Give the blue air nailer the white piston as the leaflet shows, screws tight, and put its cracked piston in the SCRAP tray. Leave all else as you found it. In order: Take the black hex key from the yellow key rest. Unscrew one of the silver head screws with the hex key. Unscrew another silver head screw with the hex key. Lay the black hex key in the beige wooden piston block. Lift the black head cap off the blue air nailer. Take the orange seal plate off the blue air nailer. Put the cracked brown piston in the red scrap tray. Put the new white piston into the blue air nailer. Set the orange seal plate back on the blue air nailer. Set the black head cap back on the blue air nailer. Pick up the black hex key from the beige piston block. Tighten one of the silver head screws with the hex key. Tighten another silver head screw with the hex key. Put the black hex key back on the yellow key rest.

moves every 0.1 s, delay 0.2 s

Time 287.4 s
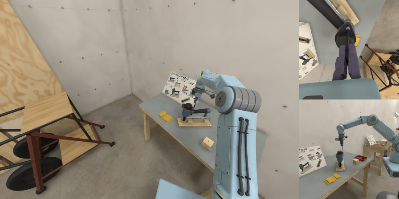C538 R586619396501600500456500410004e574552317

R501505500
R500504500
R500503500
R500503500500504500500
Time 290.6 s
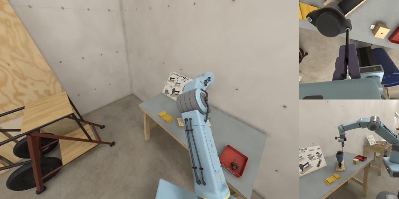C538 R587621394500600500593500463004e542563326

R500497500500493500500
R501496500500475500500
R503498500500455500500
R504499501500444501500
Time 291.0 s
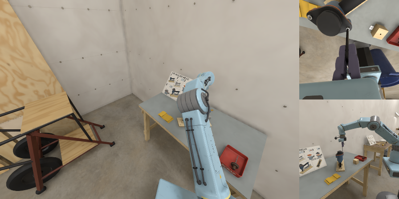C538 R587621394500600500596500472004e543562326

R503499502499443501500
R502499503500443501500
R501501503500443501500
R501500503500444500500
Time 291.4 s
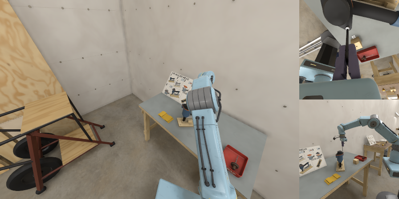C538 R588620394500600500586500551004e550558324

R500500503500444500500
R499500503500443501500
R499500503500443501500
R499500503500444500500
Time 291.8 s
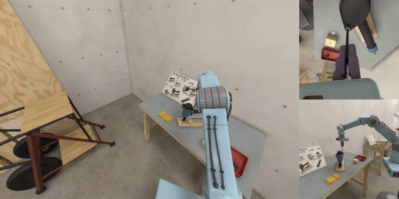C538 R589620396500600500518500598004e557555322

R498500503500443500500
R497500502500444501500
R497500501500443501500
R497500500500443500500
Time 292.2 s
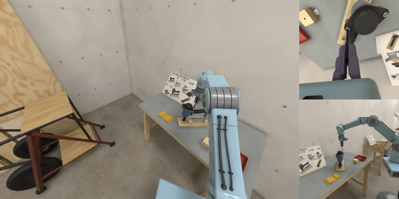C538 R588620397500600500438500579004e563554321

R497500500500444500500
R497500500500444501500
R497500499500443501500e508498496
R497500498500444501500
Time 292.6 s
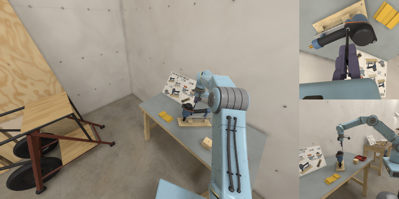C538 R587620397500600500400500506004e569554319

R498500497500445501500
R499500497501446501500
R500500497501446501500
R499500497500446500500
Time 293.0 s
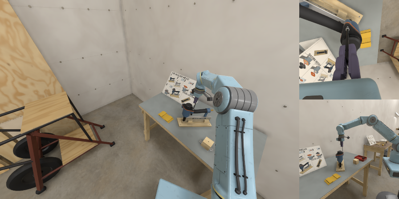C538 R586620396500600500436500423004e574553317

R500500497500446500500
R501500497500447501500
R502500498500459501500
R501501499500476501500
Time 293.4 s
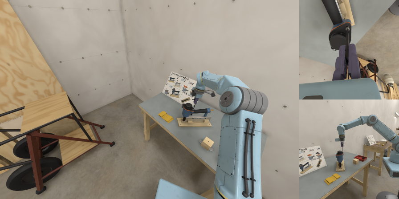C538 R586620395500600500503500400004e578552316

R500502500500489500500
R500502500
R500503500
R500504500
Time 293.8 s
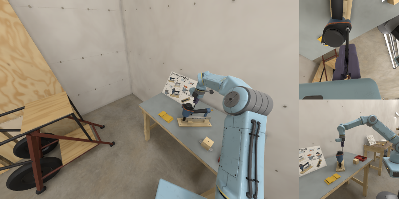C538 R586621394500600500535500406004e581552315

hold
R500504500
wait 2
R499504501499522500500
R499503502499545500500
